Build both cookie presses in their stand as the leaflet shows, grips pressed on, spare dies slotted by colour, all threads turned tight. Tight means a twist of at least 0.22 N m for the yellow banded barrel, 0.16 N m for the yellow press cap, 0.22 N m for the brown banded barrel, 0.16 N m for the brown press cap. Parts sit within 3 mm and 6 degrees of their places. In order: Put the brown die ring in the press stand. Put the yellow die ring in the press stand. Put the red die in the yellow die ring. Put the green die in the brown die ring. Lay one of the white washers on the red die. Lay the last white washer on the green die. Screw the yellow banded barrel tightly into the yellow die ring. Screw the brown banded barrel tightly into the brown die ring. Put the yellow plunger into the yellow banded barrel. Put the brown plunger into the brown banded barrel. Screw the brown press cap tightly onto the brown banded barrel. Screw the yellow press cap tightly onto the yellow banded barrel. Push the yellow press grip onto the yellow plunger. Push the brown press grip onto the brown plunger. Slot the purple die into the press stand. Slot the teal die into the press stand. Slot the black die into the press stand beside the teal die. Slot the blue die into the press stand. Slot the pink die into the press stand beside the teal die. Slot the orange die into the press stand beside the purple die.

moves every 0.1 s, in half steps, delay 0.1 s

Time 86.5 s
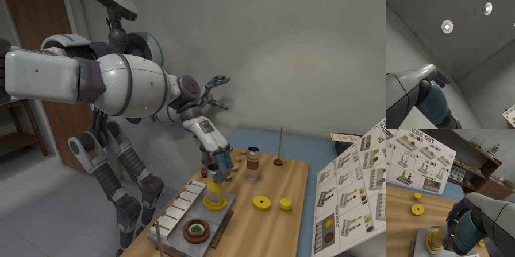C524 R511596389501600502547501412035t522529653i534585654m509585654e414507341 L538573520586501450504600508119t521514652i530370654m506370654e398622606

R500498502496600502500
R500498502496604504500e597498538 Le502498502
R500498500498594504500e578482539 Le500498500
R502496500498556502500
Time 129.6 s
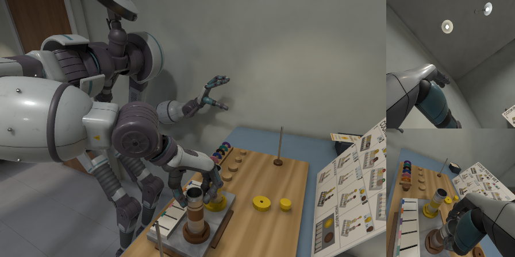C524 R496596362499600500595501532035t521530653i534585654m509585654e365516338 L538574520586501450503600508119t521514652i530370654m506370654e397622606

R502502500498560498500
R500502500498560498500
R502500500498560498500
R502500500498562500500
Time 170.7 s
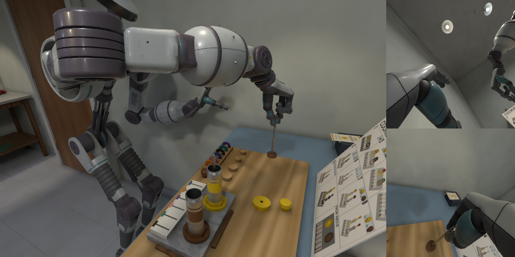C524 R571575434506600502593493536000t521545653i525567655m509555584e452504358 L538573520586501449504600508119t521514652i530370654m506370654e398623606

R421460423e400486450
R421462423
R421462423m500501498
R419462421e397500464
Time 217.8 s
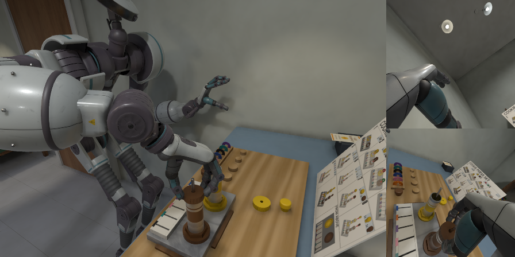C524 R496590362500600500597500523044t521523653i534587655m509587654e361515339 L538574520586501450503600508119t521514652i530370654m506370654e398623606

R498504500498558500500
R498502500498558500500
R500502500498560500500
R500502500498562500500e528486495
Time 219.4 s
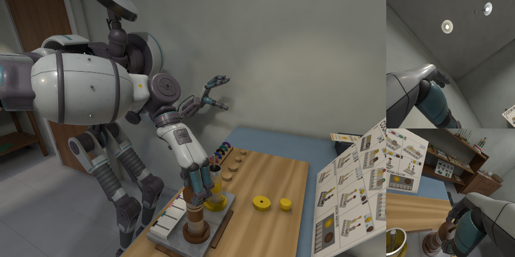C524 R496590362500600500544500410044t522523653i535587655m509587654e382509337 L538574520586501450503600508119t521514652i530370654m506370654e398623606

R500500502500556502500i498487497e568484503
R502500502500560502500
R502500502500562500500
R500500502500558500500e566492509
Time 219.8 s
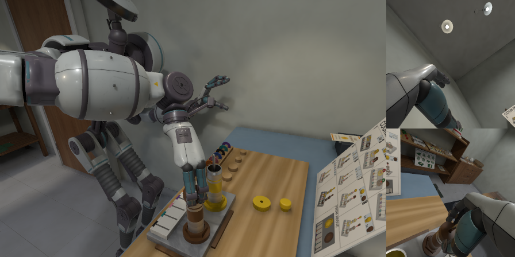C524 R495590362500600500510500401043t522523653i534586655m508587654e394507338 L538574520586501450503600508119t521514652i530370654m506370654e398623606

R500500500500538502500
R500500500500516502500
hold
hold
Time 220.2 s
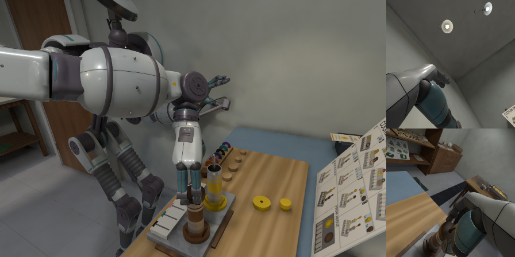C524 R496590362500600500483500401043t522523653i534586655m508587654e403506339 L538574520586501450503600508119t521514652i530370654m506370654e397623606

R500500500500524500500
R502500500500544500500
R504500502500536500500
Rt502522496m500491498
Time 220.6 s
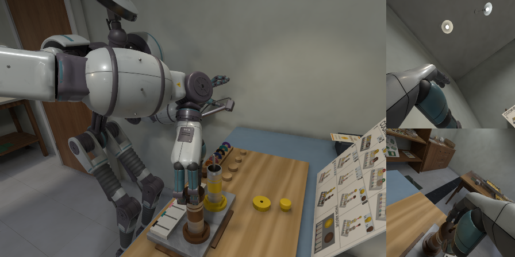C524 R495590362501600500468500405043t522523653i534586655m508587654e406507339 L538574520586501450503600508119t521514652i530370654m506370654e397623606

hold
R498500500
Rt502520496i498488497
Rt501510499i499494499m500496499
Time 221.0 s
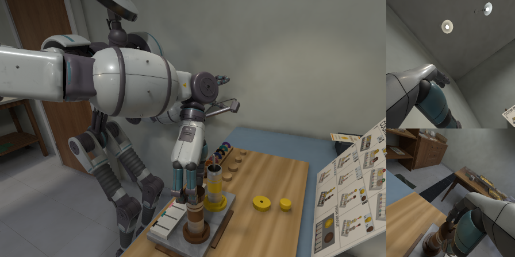C524 R495590362500600500462500407043t522523653i534587655m508587654e408507340 L538574520586501450503600508119t521514652i530370654m506370654e398623606

R502500500502498500500t500499500i501500500m500500499
Ri500501500m500501500
R500500500500498500500
Rt500500499i499501500m500501500
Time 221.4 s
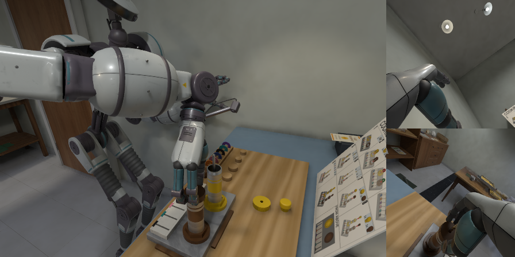C524 R496590362500600500463500407047t522521653i535588655m508588654e408507340 L538574520586501450503600508119t521514652i530370654m506370654e398623606

Rt500499500i500501500m500502500
R500500500500480500500t500495500i500506500m500506500
R500500500500448500500t500494500i500510499m500510500e454492494
R498500500500424500500t500497500
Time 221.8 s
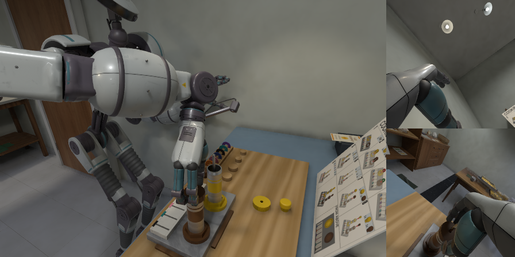C524 R496590362500600500468500405051t522519653i534591655m508591654e407507339 L538574520586501450503600508119t521514652i530370654m506370654e398623606

R498500500502416500500t500501500i499503500m501504500
R498500500502416500500m501500500e400514490
R498500500502416498500t500502500
R500500500500436498500m500499500e420510499
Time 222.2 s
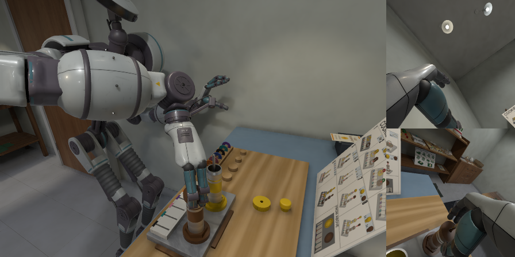C524 R496590362499600500523500403060t522517653i534598655m509598654e391508337 L538574520586501450504600508119t521514652i530370654m506370654e398623606

R498502498500468498500
hold
hold
hold
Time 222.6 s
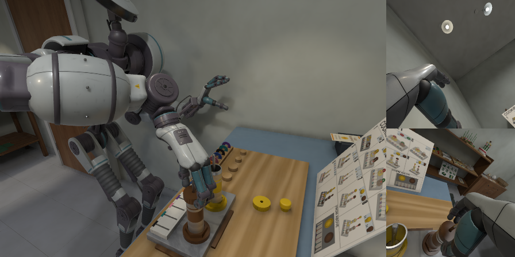C524 R496590362500600500550500413059t522518653i533597655m509597654e381509337 L538573520586501450504600508119t521514652i530370654m506370654e398623606

hold
hold
hold
hold
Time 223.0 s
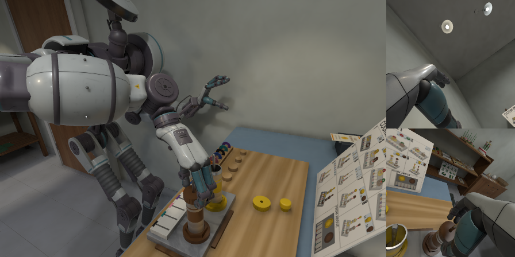C524 R496590362500600500550500413059t522518653i533597655m509597654e380510337 L538574520586501450503600508119t521514652i530370654m506370654e398623606

Rt500502500i500498500m500498500
R498500500500502500500t500505500i500495500m500495500
Ri500495500
R500500500t500504500i500495500m500495500
Rt500503500i500495500m500495500
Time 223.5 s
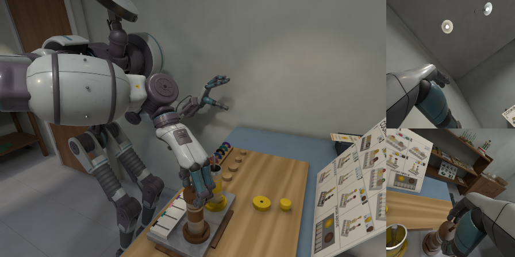C524 R495590362500600500549500413052t522522653i533593655m509593654e380510337 L538574520586501450503600508119t521514652i530370654m506370654e398623606

Rt500499500i500494500m500495500
Ri500499500m500501500
R500500500500502500500t500509499i500497499m500498499
R500500500500516500500t501518497i500494498m500495498
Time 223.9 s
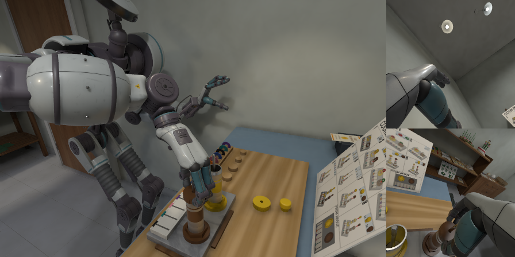C524 R496590362500600500549500413049t522521653i533590655m509590654e380510337 L538574520586501450503600508119t521514652i530370654m506370654e398623606

R500502500500532500500t501522496i499490498m499491497
R500502500500544500500m499491498
R500500500500548500500t502520497i498488498m499489498e562486505
R500500500500532500500
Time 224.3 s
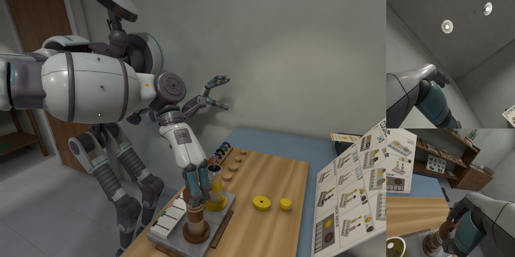C524 R495590362501600500527500404044t521525653i534589655m509589654e386509337 L538574520586501450503600508119t521514652i530370654m506370654e398623606

R500500500498514502500t503520496i499489498m500490497
R498502500
hold
hold
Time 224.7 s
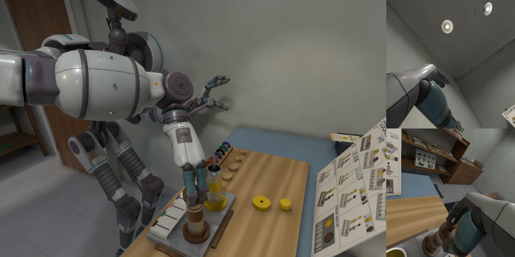C524 R495590362500600499517499401044t521525653i534588655m509589654e392507338 L538574520586501450503600508119t521514652i530370654m506370654e397622606

hold
R500502500502522500500
R500502500502542500500
R502502500500536500500
hold
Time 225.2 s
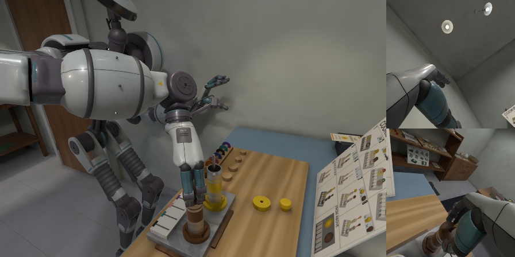C524 R495590362500600500503500400044t521525653i534588655m509589654e396507338 L538574520586501450503600508119t521514652i530370654m506370654e397622606

hold
hold
R500500500500522500500e522494503
R500502500500542500500
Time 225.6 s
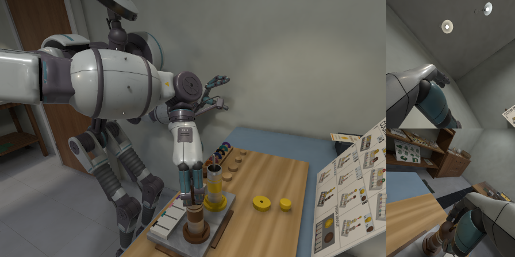C524 R495590362500600500496500400044t521525653i534588655m509589654e399507338 L538574520586501450503600508119t521514652i530370654m506370654e397622606

R502502500500536500500
hold
hold
hold
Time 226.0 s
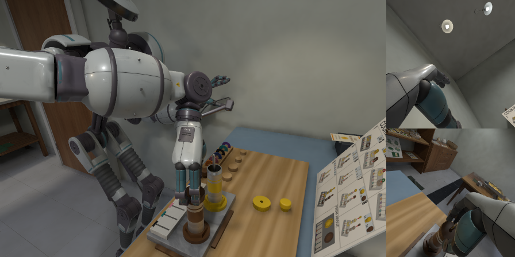C524 R496590362501600500476500403044t521525653i534588655m509589654e404507339 L538574520586501450503600508119t521514652i530370654m506370654e398623606

R500500500500524500500
R502502500500542500500t504521496e538496508
R502502500500534502500
R500500500500514502500
